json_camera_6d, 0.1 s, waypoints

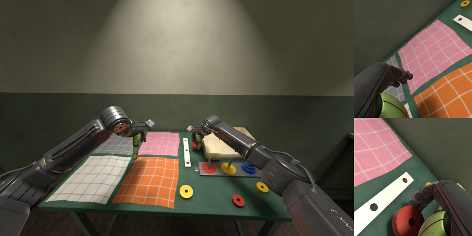R 119 160 722, -1 90 43, -26 -42 87, 48, tips 15 14 124, 24 77 125, 6 78 125, -10 41 57, -22 41 52. L -170 135 539, 0 90 44, -4 43 -90, 96, tips 15 12 123, 21 -106 124, 4 -106 125, -13 -107 122, -28 -104 102. Base. Camera 1310, 0 -90 -44
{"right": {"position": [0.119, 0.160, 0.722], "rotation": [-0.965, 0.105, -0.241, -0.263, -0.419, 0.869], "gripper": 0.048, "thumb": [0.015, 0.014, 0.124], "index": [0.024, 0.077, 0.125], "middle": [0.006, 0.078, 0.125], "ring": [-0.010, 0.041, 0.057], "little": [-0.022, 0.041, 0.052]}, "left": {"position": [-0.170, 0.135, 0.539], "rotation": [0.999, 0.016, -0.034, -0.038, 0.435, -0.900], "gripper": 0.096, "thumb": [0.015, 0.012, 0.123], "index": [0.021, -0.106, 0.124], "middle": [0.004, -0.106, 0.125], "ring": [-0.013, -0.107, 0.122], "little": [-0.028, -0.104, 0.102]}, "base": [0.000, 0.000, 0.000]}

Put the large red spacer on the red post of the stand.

{"right": {"position": [0.126, 0.128, 0.677], "rotation": [-0.975, 0.087, -0.203, -0.221, -0.422, 0.879], "gripper": 0.034, "thumb": [0.016, 0.035, 0.121], "index": [0.023, 0.066, 0.123], "middle": [0.006, 0.067, 0.122], "ring": [-0.011, 0.042, 0.056], "little": [-0.021, 0.041, 0.051]}, "left": {"position": [-0.170, 0.135, 0.539], "rotation": [0.999, 0.017, -0.034, -0.038, 0.436, -0.899], "gripper": 0.096, "thumb": [0.015, 0.012, 0.123], "index": [0.021, -0.106, 0.124], "middle": [0.004, -0.106, 0.125], "ring": [-0.013, -0.107, 0.122], "little": [-0.028, -0.104, 0.102]}, "base": [0.001, 0.000, 0.001]}
